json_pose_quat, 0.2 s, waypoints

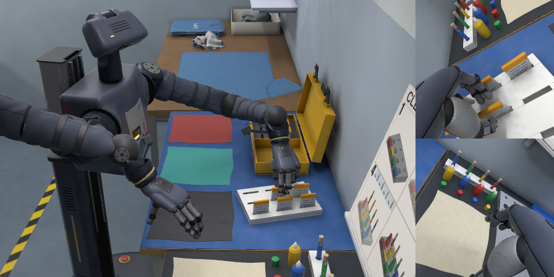R 367 -395 211, 0 0 -100, 100 0 0, 96, tips 15 -12 123, 21 106 124, 4 106 125, -13 107 122, -28 104 102. L 570 23 69, 0 -1 -100, -47 88 0, 28, tips 15 -25 124, 24 -68 126, 7 -68 125, -10 -40 66, -21 -39 60. Base. Camera 681 -1268 946, -22 85 -48, 97 25 -1
{"right": {"position": [0.367, -0.395, 0.211], "rotation": [0.000, -0.707, -0.707, 0.000], "gripper": 0.096, "thumb": [0.015, -0.012, 0.123], "index": [0.021, 0.106, 0.124], "middle": [0.004, 0.106, 0.125], "ring": [-0.013, 0.107, 0.122], "little": [-0.028, 0.104, 0.102]}, "left": {"position": [0.570, 0.023, 0.069], "rotation": [0.002, 0.244, -0.970, 0.002], "gripper": 0.028, "thumb": [0.015, -0.025, 0.124], "index": [0.024, -0.068, 0.126], "middle": [0.007, -0.068, 0.125], "ring": [-0.010, -0.040, 0.066], "little": [-0.021, -0.039, 0.060]}, "base": [0.000, 0.000, 0.000]}

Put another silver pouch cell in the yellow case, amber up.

{"left": {"position": [0.570, 0.023, 0.063], "rotation": [0.001, 0.245, -0.970, 0.003], "index": [0.024, -0.069, 0.125]}}
